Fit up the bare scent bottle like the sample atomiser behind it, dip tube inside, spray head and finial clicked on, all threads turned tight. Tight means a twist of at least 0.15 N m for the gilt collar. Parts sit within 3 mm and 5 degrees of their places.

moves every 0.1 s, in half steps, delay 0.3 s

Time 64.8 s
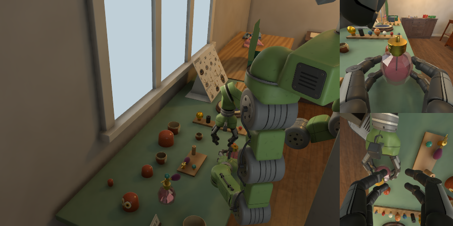C531 R564705527500600503401500512038t519473646i518527646m482527646r482473646e625663484 L581731532540529587591501458059t519538646i518462646m482462646r482539645e565681408

R435510480500398500500 Li506541485m506542487r506458487
R435510480498398501500 Li506541485m506542487r506458487
R435510480498398501500 Li506541485m506542487r506458487
R436510482500398500500 Li506541485m506542487r506458487
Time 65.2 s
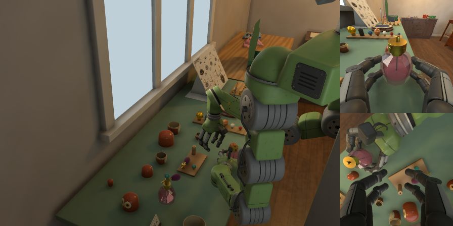C531 R549708523500600502421502439038t519473647i518527646m482527646r482473646e615659486 L581731532540529587591501458059t519538646i518462646m482462646r482539645e565681408

R433508481500398500500 Li506541485m506542487r506458487
R436508482498398501500 Li506541485m506542487r506458487
R447510484499400503500 Li506541485m506542487r506458487
R460512487499408503500 Li506541485m506542487r506458487
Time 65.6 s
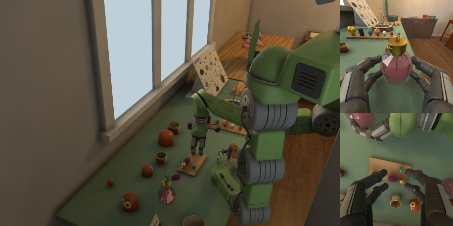C531 R534710519500600501486501401038t519473647i518527646m482527646r482473646e604654488 L581731532540529587591501458059t519538646i518462646m482462646r482539645e565681408

R467520490501436502500 Li506541485m506542487r506458487
R471530493501468502500 Li506541485m506542487r506458487
R482538495501488502500 Li506541485m506542487r506458487
R492536497 Li506541485m506542487r506458487
